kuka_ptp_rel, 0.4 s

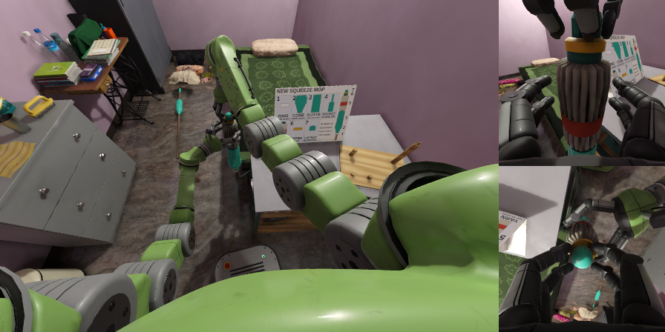R joints -13 62 3 49 119 149 33, 679 -60 1071, 0 1 -100, -16 99 0, 28, tips 18 -22 147, 18 23 147, -18 22 147, -18 -22 147. L joints -8 10 17 62 -109 50 169, 677 -56 982, 63 -77 -9, -77 -63 0, 92, tips 19 54 147, 18 -54 147, -18 -54 147, -18 54 147. Torso joints 767. Base. Camera 101 -15 1598, 50 -12 -86, -23 -97 0

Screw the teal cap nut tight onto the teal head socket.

R: PTP_REL {A1 -0.07, A2 -0.36, A3 0.95, A4 0.05, A5 -1.24, A6 1.47, A7 -1.16}
R: GRIP(27.7)
L: PTP_REL {A1 2.53, A2 -4.90, A3 2.06, A4 4.24, A5 -2.07, A6 3.16, A7 0.63}
L: GRIP(92.1)
